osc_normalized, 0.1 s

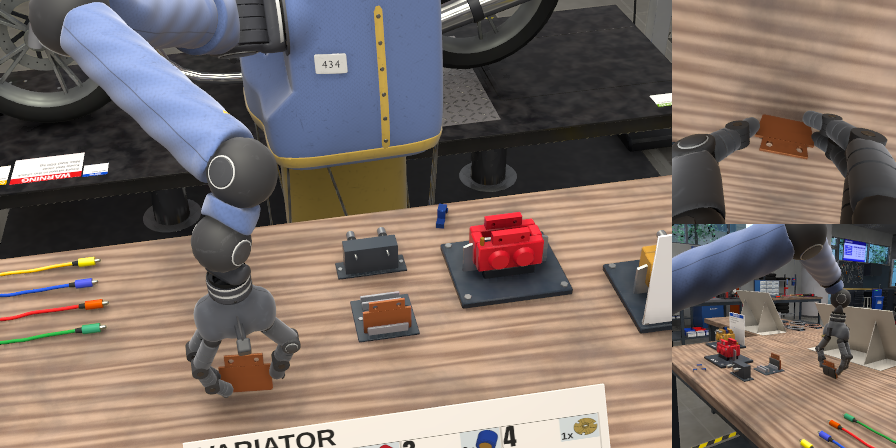R 885 -300 56, -9 2 -100, 3 -100 -2, 63, tips 0 -44 176, 15 34 177, -15 49 178. Camera 1875 -270 1034, -80 9 -59, 16 99 -6

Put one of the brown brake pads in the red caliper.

[0.000, 0.000, 0.000, 0.000, 0.000, 0.000, 0.37, 0.000, 0.000, 0.000, 0.000, 0.000, 0.000, 0.000, 0.000, 0.000]
